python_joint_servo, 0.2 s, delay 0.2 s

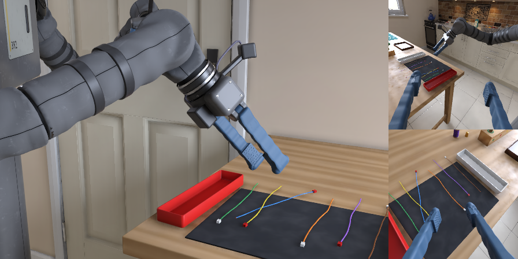R joints 28 58 -23 117 -158 89 -17, 589 -352 136, 64 9 -76, 38 -90 22, 52. L joints 18 37 2 130 -102 94 -65, 400 121 292, 11 -95 -29, -99 -9 -8, 124. Camera 427 -1048 371, 6 97 -25, 100 -6 0
right.servo_j([0.488, 1.006, -0.400, 2.049, -2.757, 1.555, -0.298])
right.gripper.move(0.052)
left.servo_j([0.317, 0.652, 0.043, 2.271, -1.784, 1.639, -1.127])
left.gripper.move(0.124)

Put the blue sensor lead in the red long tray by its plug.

right.servo_j([0.987, 0.763, -0.919, 1.654, -2.697, 1.689, -0.339])
right.gripper.move(0.034)
left.servo_j([0.315, 0.652, 0.045, 2.271, -1.783, 1.639, -1.129])
